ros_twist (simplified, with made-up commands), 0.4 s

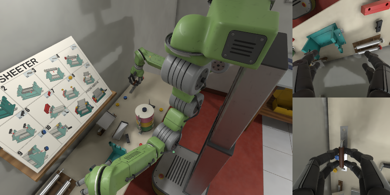R 541 -145 923, 26 4 -96, -95 -15 -27, 8, tips 18 -11 146, 18 13 147, -18 13 146, -18 -11 146. L 282 506 996, 51 -11 -85, 33 94 7, 118, tips 19 67 147, 18 -67 147, -18 -67 147, -18 67 147. Base. Camera -28 598 1679, 38 -60 -70, -86 -52 -2

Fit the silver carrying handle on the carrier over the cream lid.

right_twist: {linear: {x: -0.145, y: 0.152, z: 0.094}, angular: {x: 0.01, y: 0.00, z: -0.07}}
right_gripper: {position: 0.000}
right_thumb: {thumb_x: 0.000, thumb_y: 0.000, thumb_z: 0.000}
right_index: {index_x: 0.000, index_y: 0.000, index_z: 0.000}
right_middle: {middle_x: 0.000, middle_y: 0.000, middle_z: 0.000}
right_ring: {ring_x: 0.000, ring_y: 0.000, ring_z: 0.000}
left_twist: {linear: {x: 0.001, y: 0.001, z: 0.000}, angular: {x: 0.00, y: 0.00, z: 0.00}}
left_gripper: {position: 0.118}
left_thumb: {thumb_x: 0.000, thumb_y: 0.000, thumb_z: 0.000}
left_index: {index_x: 0.000, index_y: 0.000, index_z: 0.000}
left_middle: {middle_x: 0.000, middle_y: 0.000, middle_z: 0.000}
left_ring: {ring_x: 0.000, ring_y: 0.000, ring_z: 0.000}
cmd_vel: {linear: {x: 0.000, y: 0.000}, angular: {z: 0.000}}
